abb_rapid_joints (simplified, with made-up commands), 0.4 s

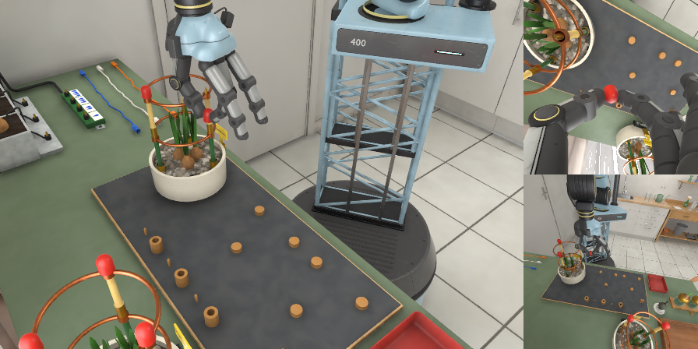R joints 43 24 17 114 -6 42 -100, 573 -269 277, 3 4 -100, 23 97 5, 11, tips 0 -18 175, 30 98 175, 0 16 178, -30 96 176. Torso joints 563. Camera 1207 55 684, -74 -26 -62, -32 95 -1
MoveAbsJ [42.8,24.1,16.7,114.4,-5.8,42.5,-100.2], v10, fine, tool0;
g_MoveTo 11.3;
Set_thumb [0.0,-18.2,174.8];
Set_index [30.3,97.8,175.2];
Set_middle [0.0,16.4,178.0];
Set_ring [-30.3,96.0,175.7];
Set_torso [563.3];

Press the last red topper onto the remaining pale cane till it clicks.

MoveAbsJ [49.0,17.9,17.4,117.0,-3.7,47.0,-108.9], v200, fine, tool0;
g_MoveTo 0.2;
Set_thumb [0.0,21.7,150.5];
Set_index [30.3,96.2,176.1];
Set_middle [0.0,-42.6,132.0];
Set_ring [-30.3,94.3,176.2];
